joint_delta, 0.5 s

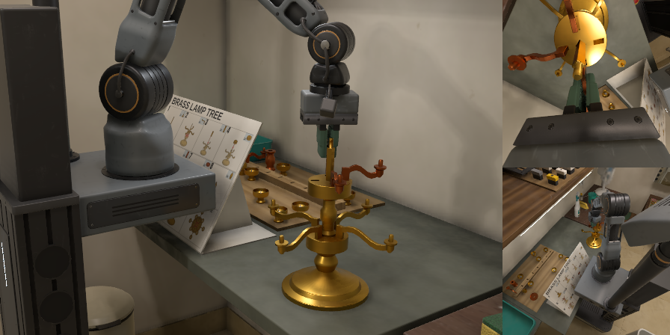R joints 55 14 116 0 50 -114, 287 -319 256, 0 0 -100, -86 50 1, 6. Torso joints 575. Base. Camera -419 -1150 533, 53 80 -28, 84 -55 1

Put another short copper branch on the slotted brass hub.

R501507504500489499494 B500500500
